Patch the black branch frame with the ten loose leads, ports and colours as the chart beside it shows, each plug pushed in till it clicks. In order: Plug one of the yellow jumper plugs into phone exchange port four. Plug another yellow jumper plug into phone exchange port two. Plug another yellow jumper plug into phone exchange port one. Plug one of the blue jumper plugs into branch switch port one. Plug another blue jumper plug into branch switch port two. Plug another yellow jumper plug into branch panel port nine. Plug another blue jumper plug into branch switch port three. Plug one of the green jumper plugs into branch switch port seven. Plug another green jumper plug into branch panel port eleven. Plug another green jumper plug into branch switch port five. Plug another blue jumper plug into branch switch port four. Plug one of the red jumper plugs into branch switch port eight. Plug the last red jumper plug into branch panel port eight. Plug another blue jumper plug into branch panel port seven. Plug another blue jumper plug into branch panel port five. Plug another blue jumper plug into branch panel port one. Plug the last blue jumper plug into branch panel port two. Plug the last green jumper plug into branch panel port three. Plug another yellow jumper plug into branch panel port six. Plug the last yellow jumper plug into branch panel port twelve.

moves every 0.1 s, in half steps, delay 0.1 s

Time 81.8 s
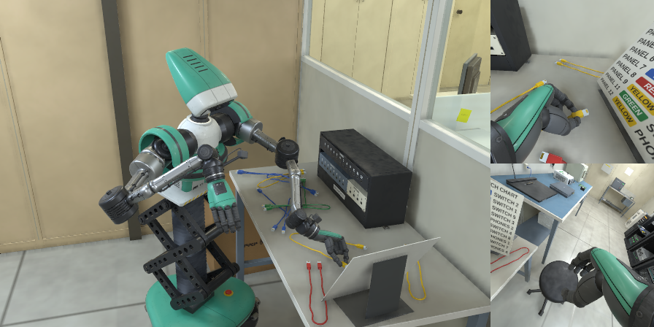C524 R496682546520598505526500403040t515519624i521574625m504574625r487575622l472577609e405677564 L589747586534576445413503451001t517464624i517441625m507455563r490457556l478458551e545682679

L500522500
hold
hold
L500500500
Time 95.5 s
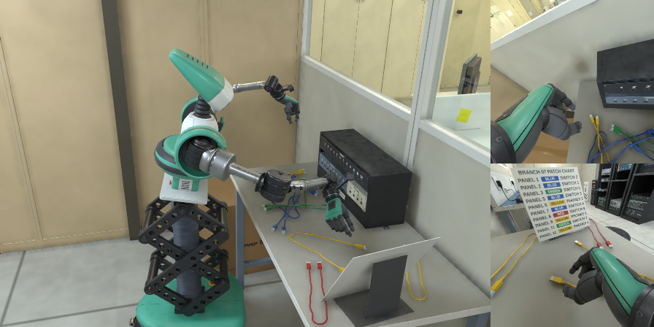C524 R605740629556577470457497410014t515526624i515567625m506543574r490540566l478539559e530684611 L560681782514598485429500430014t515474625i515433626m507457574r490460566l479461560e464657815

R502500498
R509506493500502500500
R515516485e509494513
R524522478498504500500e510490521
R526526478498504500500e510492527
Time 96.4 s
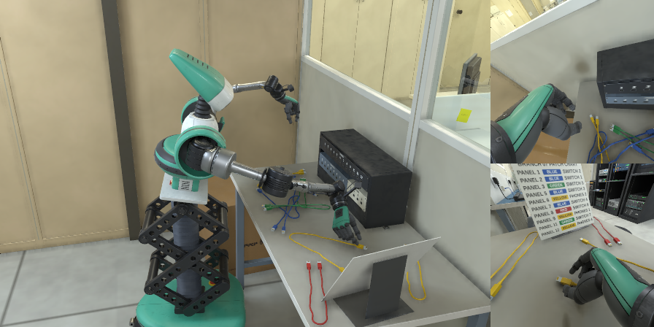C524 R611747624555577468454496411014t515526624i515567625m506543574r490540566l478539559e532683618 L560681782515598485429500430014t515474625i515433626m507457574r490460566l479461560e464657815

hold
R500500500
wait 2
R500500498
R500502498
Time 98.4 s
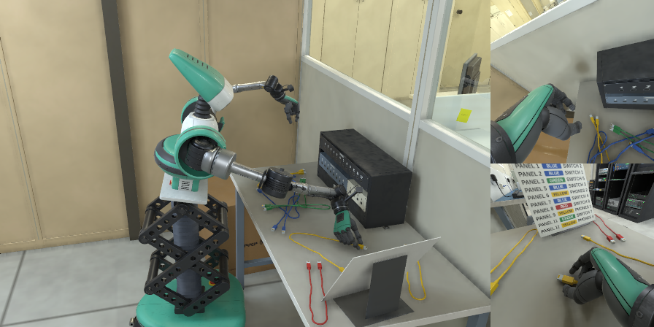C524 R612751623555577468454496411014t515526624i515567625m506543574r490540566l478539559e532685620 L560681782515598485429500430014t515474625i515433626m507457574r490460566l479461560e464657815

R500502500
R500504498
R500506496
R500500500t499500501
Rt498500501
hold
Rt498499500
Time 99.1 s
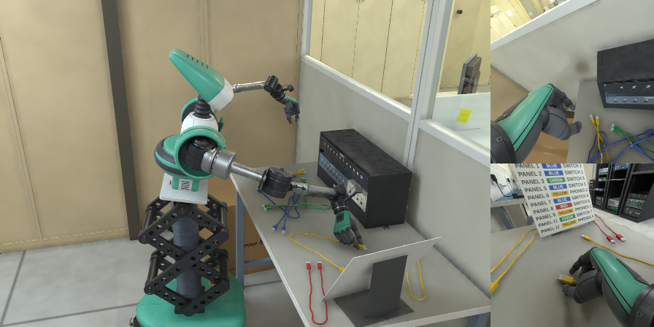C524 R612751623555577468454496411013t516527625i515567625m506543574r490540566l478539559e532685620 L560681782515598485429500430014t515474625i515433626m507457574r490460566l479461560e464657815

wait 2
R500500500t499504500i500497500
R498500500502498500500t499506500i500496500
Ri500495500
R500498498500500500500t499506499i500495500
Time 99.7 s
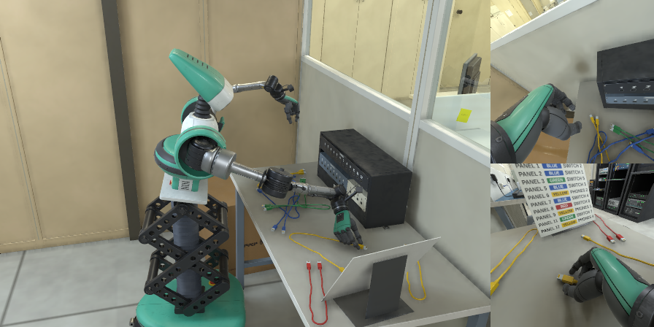C524 R612751623555577469454497411010t516529625i515565625m507543574r490540566l478539559e532685619 L560681782515598485429500430014t515474625i515433626m507457574r490460566l479461560e464657815

R500500498t499506499i500495500
R500502500t500505500i501495500
R500504500t501503499i501496499
Rt501511496i502488495m500500498r500501498l501501498
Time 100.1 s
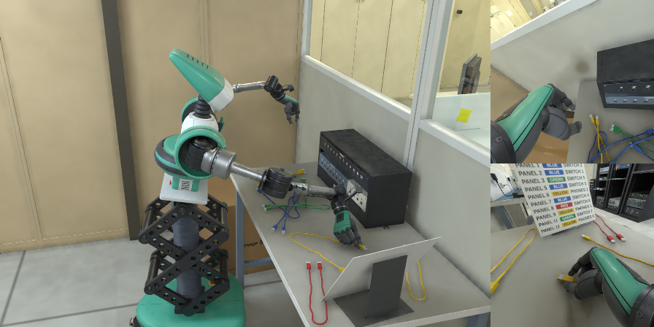C524 R612751623555577469454497411002t515535625i515561626m507543574r490540566l478539559e532685619 L560681782515598485429500430014t515474625i515433626m507457574r490460566l479461560e464657815

Rt501519492i503479491m500500497r500500497
Rt502523490i504478490m500500497r500500497l501500497
Rt501523491m500500497r500500497l500500498
Rm500500497r500500497l500500498
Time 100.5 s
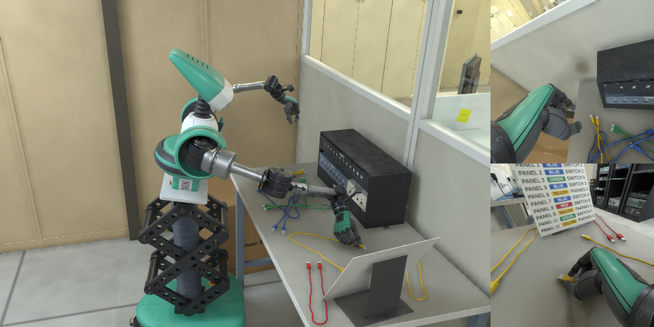C524 R612751623555577469454497411000t516536624i516559625m507544572r490540563l479540557e532685620 L560681782515598485429500430014t515474625i515433626m507457574r490460566l479461560e464657815

Rt501522491m500500497r500500497l500500498
R500494500m500500497r500500497l501501498
R500482500
R500456498t501519493i503482493m500500497r500501498l500501498
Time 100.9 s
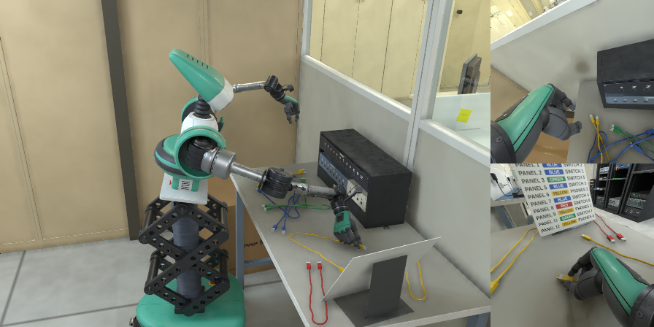C524 R612751623555577469454497411000t516536624i516559625m507544568r490540560l479540554e532685619 L560681782515598485429500430014t515474625i515433626m507457574r490460566l479461560e464657815

R500432498500498498500t501512496i502488496m500500497r500501498l500500498
R500400500498496498500t501509497i501491497m500500497l500500498e503440462
R498378500498494498500t501510497i502489497m500501497r499501498l500501498e501424458
R498356500498492496500t501513496i502487496e497410458
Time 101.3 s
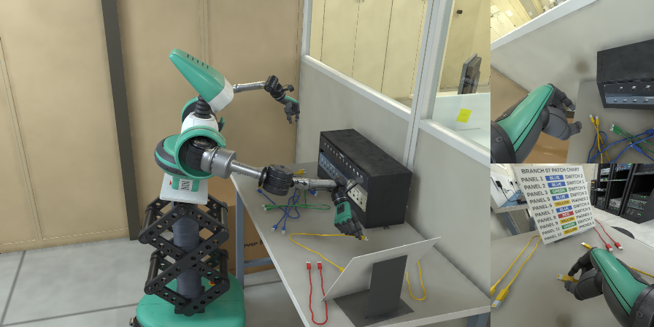C524 R612738623556577469456497410001t515535624i516559625m507544565r491541557l479540552e533678614 L560681782514598485429500430014t515474625i515433626m507457574r490460566l479461560e464657815

R500344498498490496500t502516494i503484494r499501499e491408459
R504336496496488494500t502518493i503482493r500502500e487406467
R506336494496486494500t503520492i503480492e482404474
R515336491497484492500t503522491i503478490r500501500e478414478
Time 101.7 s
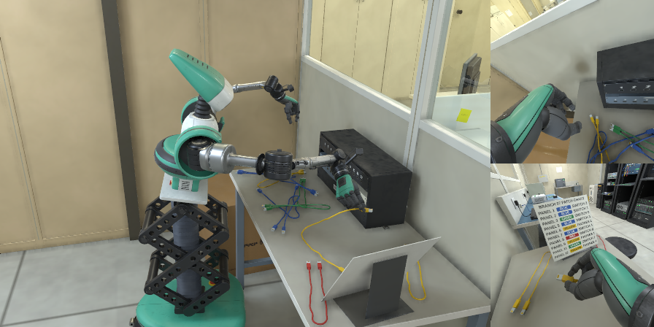C524 R613707623561574473463497407001t515536624i517559625m507545563r490542556l478542551e531659605 L560681782514598485429500430014t515474625i515433626m507457574r490460566l479461560e464657815

R521338488497482490500t502515495i502485494e477426482
R529340484497480488500t501509498i500491497
R535340485497478488500t502509497
R537340483497478488500t503512496i500489496
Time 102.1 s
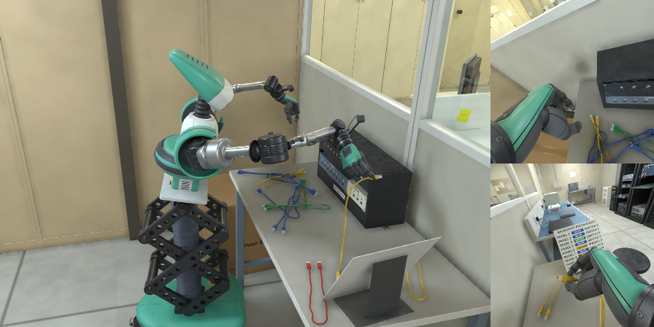C524 R617673621569569480475497403002t514535624i517559625m507545563r490543556l478542551e526643601 L560682782514598485429500430014t515474625i515433626m507457574r490460566l479461560e464657815

R538342481497478488500t503512496i501490496
R538342481497476486500t503514495i502487495
R540342479497472484500t503516494i503485494
R542348479497468482500t502518493i503482493
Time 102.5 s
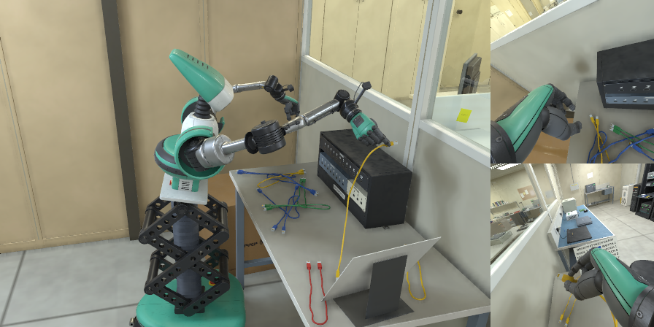C524 R625640618577563490490497401002t516535624i516559625m507545563r490543556l478542551e522633602 L560681782515598485429500430014t515474625i515433626m507457574r490460566l479461560e464657815

R542362477500466480500t502520492i503480492
R540396477502464478500t503522491i504478491
R534438481502462478500
R513492487501468484500
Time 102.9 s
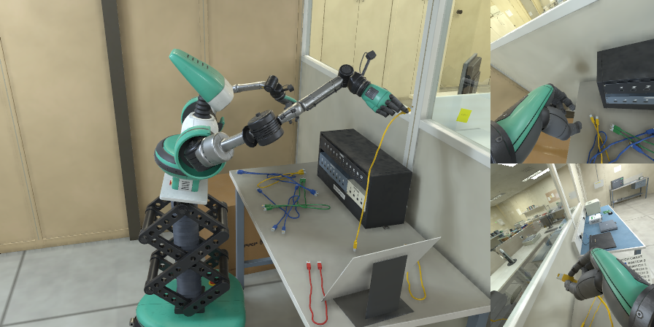C524 R634611614585552510514496401001t516536624i516559625m507545563r490543556l478542551e520627604 L560681782515598485429500430014t515474625i515433626m507457574r490460566l479461560e464657815

R488534497503476490500
R457564511500484498500t502518493i503481492
R432578521500492504500t502520492i503479491
R420588526500498506500t502522491i504478490
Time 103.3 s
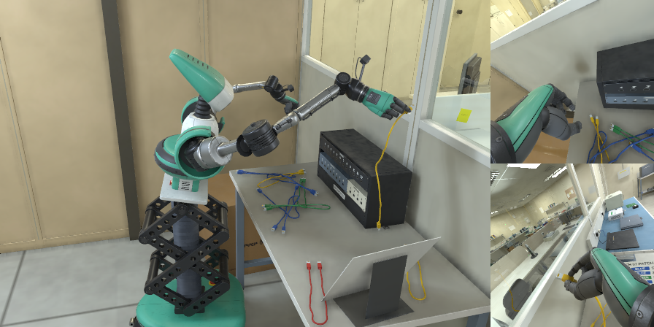C524 R632615614585546525531495405001t516536624i516559625m507545563r490543556l478542551e515632591 L560681782514598485429500430014t515474625i515433626m507457574r490460566l479461560e464657815

R420594528497500508500e458532443
R424602526497500510500e462528453
R426606524499498510500
R428612522499498512500t507521491
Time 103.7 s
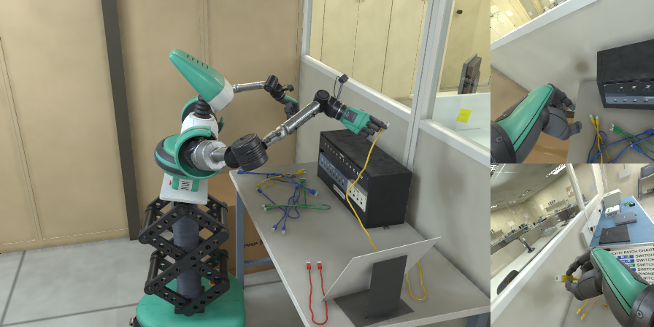C524 R616633619583549525532494405000t513537623i522558625m507545563r490543556l478542551e506639578 L560681782515598485429500430014t515474625i515433626m507457574r490460566l479461560e464657815

R430612523497500510500
R432612523497500510500t510520492i497478490
R432614525497500510500
R441612531497500510500t511521492e495522492
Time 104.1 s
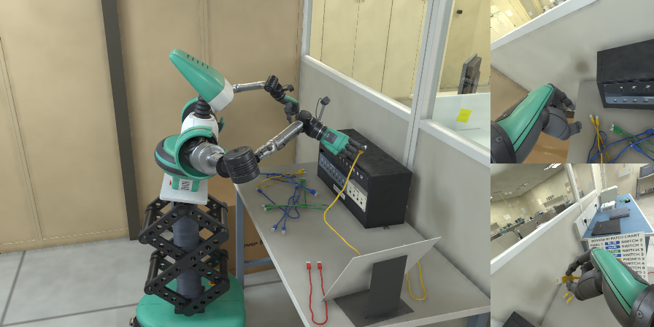C524 R601655623580554525533495406000t512537623i522558625m507545563r490543556l478542551e501647572 L560681782514598485429500430014t515474625i515433626m507457574r490460566l479461560e464657815

R455610539499502510500e512510505
R474608552497502512500
R493606564497502514500t504515495i499484494
R510602575495504514500t501509497i498490496
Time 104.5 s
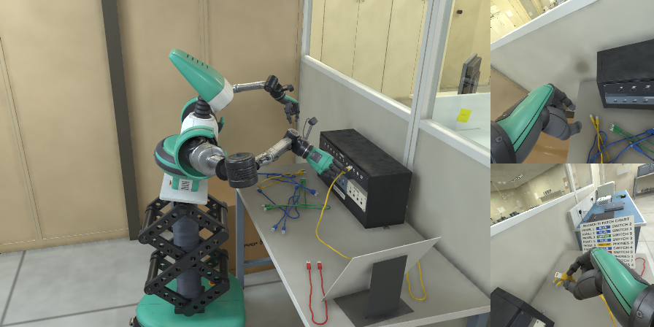C524 R592678631577560523532495405001t519536624i520559625m507545563r490543556l478542551e503650572 L560681782515598485429500430014t515474625i515433626m507457574r490460566l479461560e464657815

R520600580495504516500
R523598584495504516500t500510497i500491497
R524594582497504514500t500511497i501490497
R526590572497504512500t500514496i502488496
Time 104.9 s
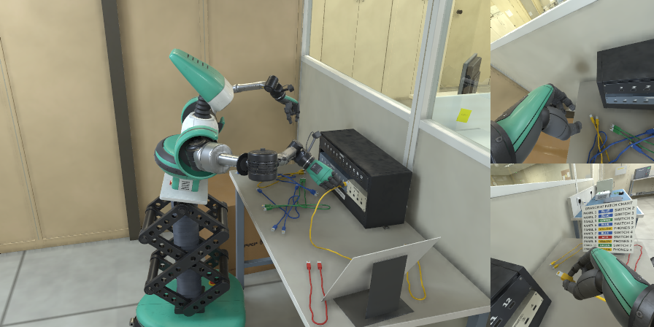C524 R595700647571568519530495405002t519535624i516559625m507545563r490543556l478542551e520652587 L560681782514598485429500430014t515474625i515433626m507457574r490460566l479461560e464657815

R531586563497504512500t500516494i502485494
R536580547497502510500t500517493i503482493
R541570533497500508500t500519492i503480492
R541556517t501522491i504478491e517522543
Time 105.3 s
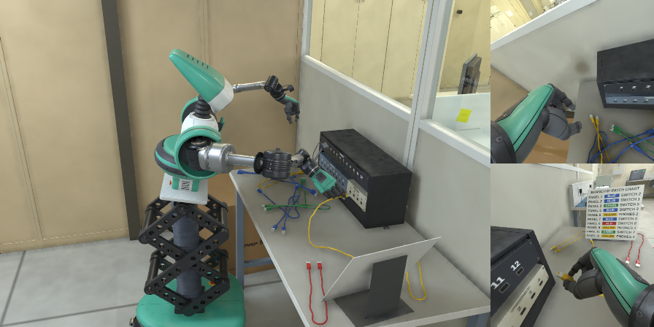C524 R601719661565574515528495404001t519536624i516559625m507545563r490543556l478542551e531660604 L560681782515598485429500430014t515474625i515433626m507457574r490460566l479461560e464657815

R537544509500500502500t501521491
R528530504500502502500
R518520503t500521491
R508508501t500517493i504481492
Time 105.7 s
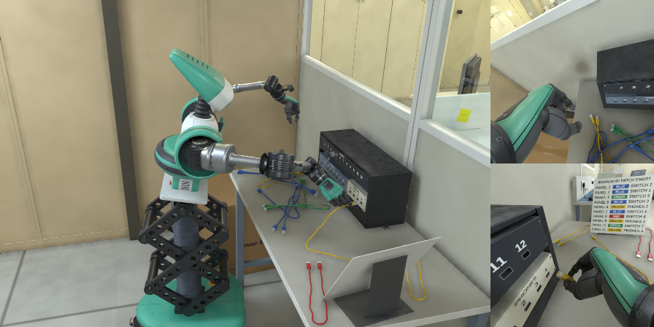C524 R609729664563576514527495404000t518537624i516559625m507545563r490543556l478542551e534665612 L560681782515598485429500430014t515474625i515433626m507457574r490460566l479461560e464657815

Rt499510497i502487496
Rt499507498i501490497
hold
Rt501509497
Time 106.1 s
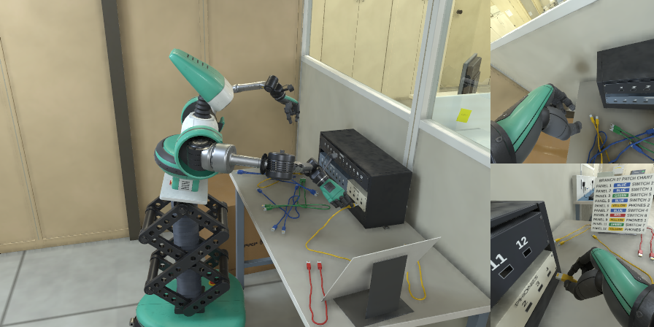C524 R610730664563576514527495404002t516535624i517560625m507545563r490543556l478542551e534665613 L560681782515598485429500430014t515474625i515433626m507457574r490460566l479461560e464657815

hold
hold
hold
R508496503495502510500
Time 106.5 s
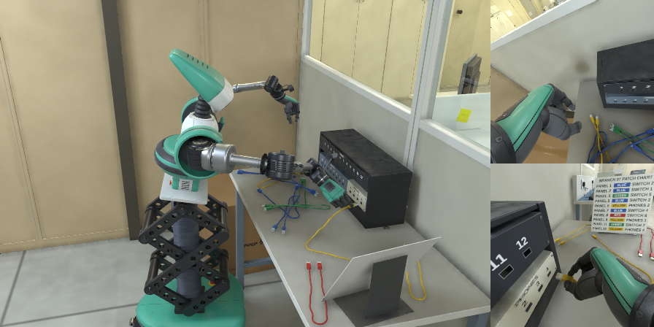C524 R610730664563576514527495404002t516535624i517559625m507545563r490543556l478542551e534665613 L560681782514598485429500430014t515474625i515433626m507457574r490460566l479461560e464657815

R513492507492504519500
R517488511490506523500t501511497i501489496
R515490509490506523500t501509497i501490496
R509494507493504515500
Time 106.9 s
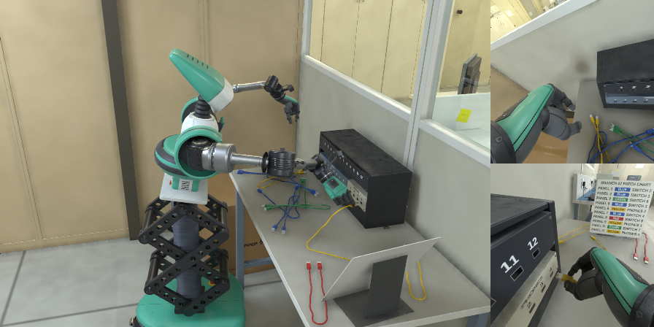C524 R612729665555583509525494403002t516535624i516559625m507545563r490543556l478542551e535665618 L560681782515598485429500430014t515474625i515433626m507457574r490460566l479461560e464657815

hold
hold
R498498498
hold
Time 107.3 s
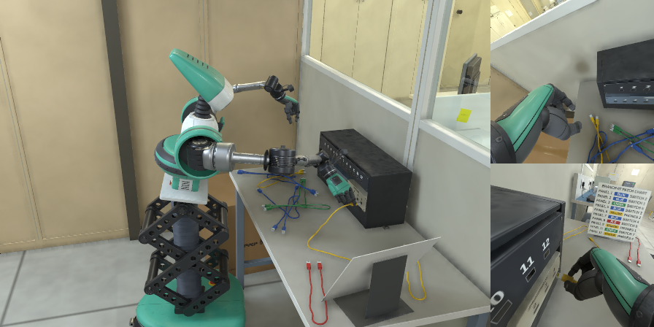C524 R613729666549587506524493403002t516535624i516559625m507545563r490543556l478542551e536664622 L560681782514598485429500430014t515474625i515433626m507457574r490460566l479461560e464657815

hold
hold
hold
R502500500504500502500
R504500500508500505500
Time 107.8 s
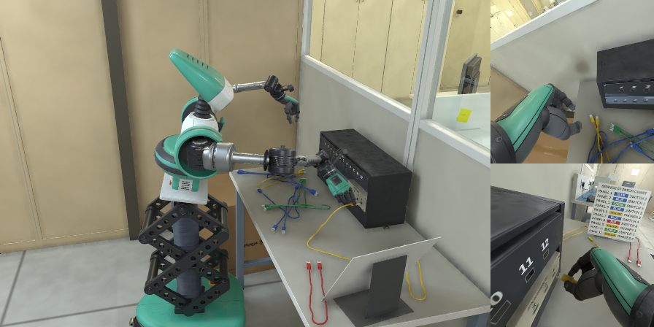C524 R613728666549587506524493403002t516535624i516559625m507545563r490543556l478542551e536664622 L560681782515598485429500430014t515474625i515433626m507457574r490460566l479461560e464657815

R508500501506502504500
R510498503
R510498505
R510498503
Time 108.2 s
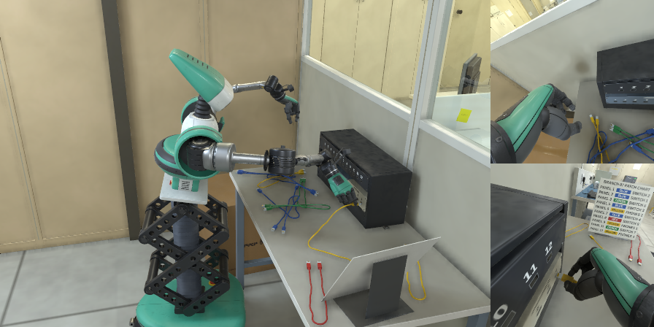C524 R614729666547588508523496403002t516535624i516559625m507545563r490543556l478542551e536665622 L560681782514598485429500430014t515474625i515433626m507457574r490460566l479461560e464657815

R510500503
R510498503
Rt502511497i501489497
Rt503513496i502487496
